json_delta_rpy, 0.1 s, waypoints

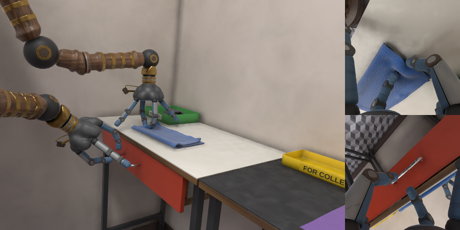R 479 80 757, 79 -1 -62, 62 0 79, 34, tips 0 -27 179, 146 0 157, 0 27 179, -146 0 157. L 689 191 820, 0 -8 -100, 8 99 -8, 32, tips 0 24 179, 140 0 163, 0 -27 179, -146 0 157. Base. Camera 95 -779 1096, 59 79 -19, 81 -58 8

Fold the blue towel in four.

{"right": {"position": {"x": -0.5, "y": 0.5, "z": 0.7}, "rotation": {"roll": -0.3, "pitch": 0.8, "yaw": 0.4}, "thumb": {"thumb_x": 0.0, "thumb_y": -1.5, "thumb_z": 0.0}, "index": {"index_x": -0.2, "index_y": 0.0, "index_z": 0.5}, "middle": {"middle_x": 0.0, "middle_y": 0.5, "middle_z": -0.1}, "ring": {"ring_x": 0.3, "ring_y": 0.0, "ring_z": 0.4}}, "left": {"position": {"x": -1.6, "y": 0.2, "z": -3.4}, "rotation": {"roll": 0.6, "pitch": 0.1, "yaw": 0.1}, "grip": 0.12, "thumb": {"thumb_x": 0.0, "thumb_y": -3.1, "thumb_z": 0.2}, "index": {"index_x": 5.6, "index_y": 0.0, "index_z": -5.6}, "middle": {"middle_x": 0.0, "middle_y": 5.0, "middle_z": 0.0}, "ring": {"ring_x": 0.7, "ring_y": 0.0, "ring_z": 0.5}}, "base": {"forward": 0.5, "left": 0.1, "turn_left": 0.0}}
